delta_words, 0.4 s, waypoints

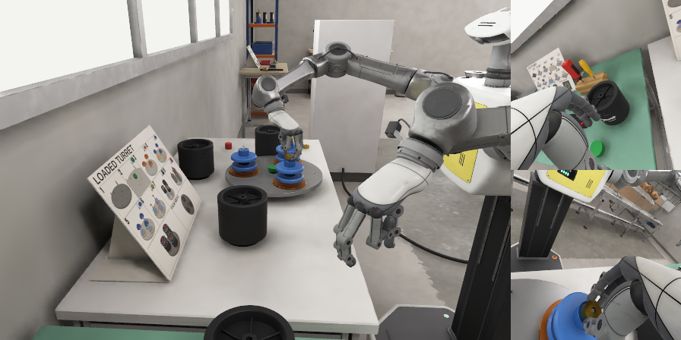R 116 416 1161, 0 100 1, 63 1 -77, 22, tips 15 31 134, 26 70 136, 6 69 135, -11 47 60. L 179 333 495, 0 100 0, 87 0 49, 71, tips 12 -8 134, 26 -94 135, 7 -94 136, -11 -44 71. Base. Camera 568, 0 38 93, 100 0 0

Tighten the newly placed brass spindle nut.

R right 1 away 1 tipnear 1 cw 19 close 15t502532488i498485495m500485494r500499500 L right 0 tipaway 0 open 1t500500500i500500500m500500500r500500499 B500500500
